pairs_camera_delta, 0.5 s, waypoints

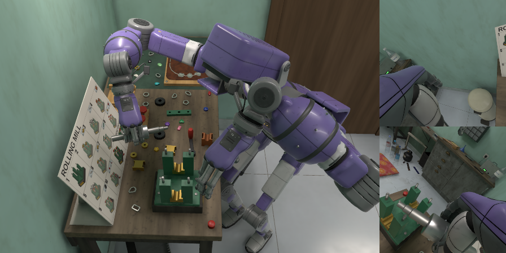R -164 24 1103, 0 67 74, 27 71 -65, 34, tips 15 22 124, 24 71 126, 7 72 125, -10 43 55. L 68 109 837, 1 67 74, 74 -50 45, 96, tips 15 12 123, 21 -106 124, 4 -106 125, -13 -107 122. Base. Camera 1095, -1 -67 -74

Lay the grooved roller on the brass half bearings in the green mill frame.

R: position x=+85 y=+44 z=-11 rotation rx=-0.7 ry=-29.3 rz=-33.4 grip=-15 thumb thumb_x=+4 thumb_y=+33 thumb_z=-11 index index_x=-2 index_y=-17 index_z=-5 middle middle_x=-1 middle_y=-16 middle_z=-6 ring ring_x=+0 ring_y=+0 ring_z=+0 | L: position x=+1 y=+0 z=+0 | base forward=+0 left=+0 turn_left=+0.0
